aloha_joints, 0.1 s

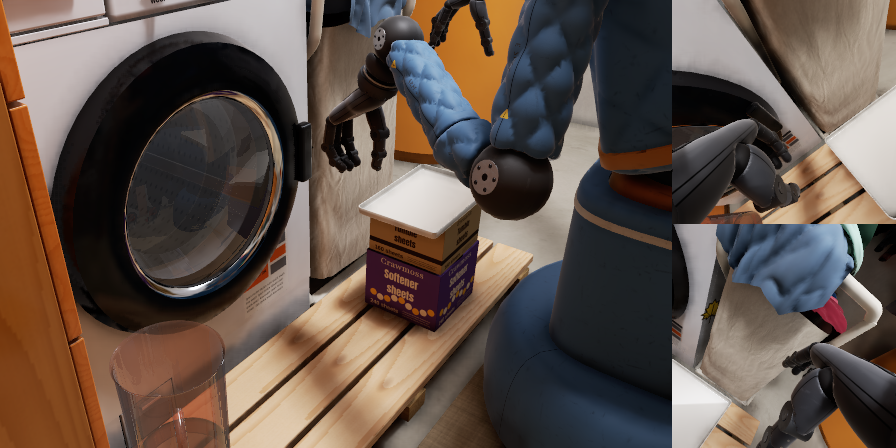R joints 118 43 -120 143 -149 83 -69, 507 -158 566, 0 0 -100, 100 0 0, 96, tips 17 -13 122, 29 106 123, 6 107 125, -18 107 121. L joints 20 22 -21 128 6 -91 29, 493 200 449, -19 0 -98, -98 0 19, 30, tips 17 -23 124, 25 -68 125, 6 -69 125, -15 -69 121. Torso joints 36. Camera -51 1021 891, 51 -70 -50, -81 -59 1
[0.351, 0.376, -0.366, 2.241, 0.103, -1.590, 0.511, 0.31, 0.017, -0.023, 0.124, 0.025, -0.068, 0.125, 0.006, -0.069, 0.125, -0.015, -0.069, 0.121, 2.057, 0.756, -2.102, 2.489, -2.604, 1.442, -1.204, 1.00, 0.017, -0.013, 0.122, 0.029, 0.106, 0.123, 0.006, 0.107, 0.125, -0.018, 0.107, 0.121, 0.036]

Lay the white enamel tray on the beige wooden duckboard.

[0.443, 0.266, -0.472, 2.114, 0.031, -1.622, 0.530, 0.23, 0.017, -0.025, 0.124, 0.025, -0.067, 0.125, 0.006, -0.068, 0.125, -0.015, -0.069, 0.121, 2.050, 0.948, -2.170, 2.511, -2.708, 1.343, -1.307, 1.00, 0.017, -0.013, 0.122, 0.029, 0.106, 0.124, 0.006, 0.107, 0.125, -0.018, 0.107, 0.121, 0.035]
